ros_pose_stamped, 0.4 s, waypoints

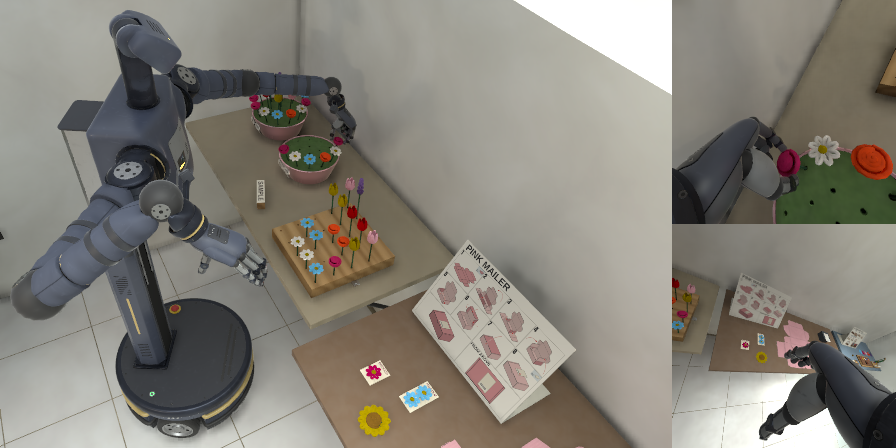R 329 -460 496, 0 0 -100, 100 0 0, 96, tips 15 -12 123, 21 106 124, 4 106 125, -13 107 122, -28 104 102. L 575 545 113, -29 -2 -96, -96 0 29, 24, tips 14 -19 124, 15 -71 125, 7 -45 63, -10 -43 56, -22 -41 51. Base. Camera 486 -1147 1321, 4 71 -70, 100 0 7
right_pose: {position: {x: 0.3290, y: -0.4600, z: 0.4964}, orientation: {x: 0.707, y: 0.707, z: 0.000, w: 0.000}}
right_gripper: {position: 0.0960}
right_thumb: {thumb_x: 0.0150, thumb_y: -0.0121, thumb_z: 0.1231}
right_index: {index_x: 0.0211, index_y: 0.1057, index_z: 0.1242}
right_middle: {middle_x: 0.0040, middle_y: 0.1063, middle_z: 0.1253}
right_ring: {ring_x: -0.0125, ring_y: 0.1067, ring_z: 0.1216}
right_little: {little_x: -0.0281, little_y: 0.1044, little_z: 0.1022}
left_pose: {position: {x: 0.5746, y: 0.5455, z: 0.1128}, orientation: {x: 0.700, y: -0.699, z: -0.096, w: 0.109}}
left_gripper: {position: 0.0237}
left_thumb: {thumb_x: 0.0143, thumb_y: -0.0193, thumb_z: 0.1244}
left_index: {index_x: 0.0147, index_y: -0.0706, index_z: 0.1253}
left_middle: {middle_x: 0.0067, middle_y: -0.0454, middle_z: 0.0628}
left_ring: {ring_x: -0.0098, ring_y: -0.0430, ring_z: 0.0561}
left_little: {little_x: -0.0218, little_y: -0.0414, little_z: 0.0508}
base: {forward: 0.0000, left: 0.0000, turn_left: 0.000}

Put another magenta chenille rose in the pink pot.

right_pose: {position: {x: 0.3291, y: -0.4604, z: 0.4962}, orientation: {x: 0.707, y: 0.707, z: 0.000, w: 0.000}}
right_thumb: {thumb_x: 0.0149, thumb_y: -0.0120, thumb_z: 0.1231}
left_pose: {position: {x: 0.5725, y: 0.5453, z: 0.1077}, orientation: {x: 0.700, y: -0.699, z: -0.097, w: 0.109}}
left_gripper: {position: 0.0254}
left_thumb: {thumb_x: 0.0143, thumb_y: -0.0175, thumb_z: 0.1243}
left_index: {index_x: 0.0145, index_y: -0.0723, index_z: 0.1253}
left_middle: {middle_x: 0.0067, middle_y: -0.0455, middle_z: 0.0628}
left_ring: {ring_x: -0.0099, ring_y: -0.0432, ring_z: 0.0560}
left_little: {little_x: -0.0214, little_y: -0.0415, little_z: 0.0511}
